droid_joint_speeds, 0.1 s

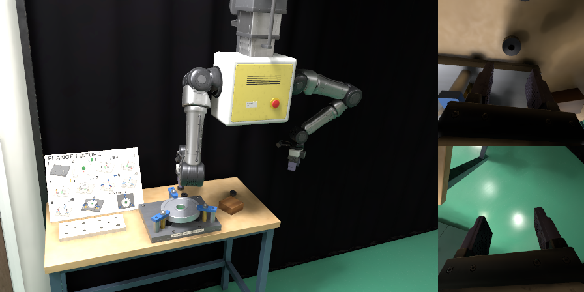R joints 14 82 -94 136 12 -55 43, 93 -354 177, 0 0 -100, 64 -76 0, 66. L joints -23 9 -13 114 3 -89 11, 233 198 82, -1 0 -100, -8 -100 1, 50. Torso joints 620. Base. Camera -1324 753 945, 84 -39 -37, -40 -92 7

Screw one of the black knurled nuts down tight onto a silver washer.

[0.00, 0.00, 0.00, 0.00, 0.00, 0.00, 0.00, 0.30, 0.13, -0.07, 0.03, -0.47, -0.05, 0.35, 0.08, 0.47, 0.000, 0.000, 0.000, 0.00]
